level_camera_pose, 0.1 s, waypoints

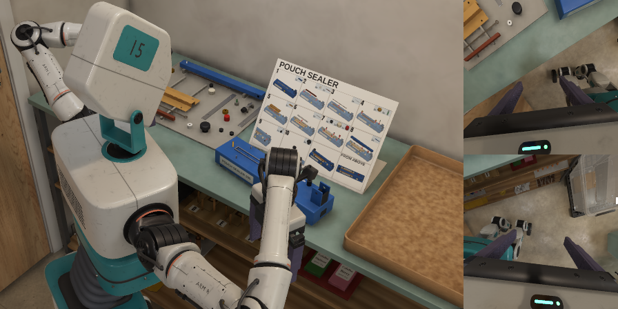R 120 985 866, 0 100 0, 51 0 -86, 128. L -233 1052 1477, 0 100 0, 52 0 -85, 98. Base. Camera 1250, 2 63 77, 100 -3 0
R530746466500600500551500414128 L442763619500600500552500415098 B500500500

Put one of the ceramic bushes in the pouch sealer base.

R530746467 L444768622500600500551500414080
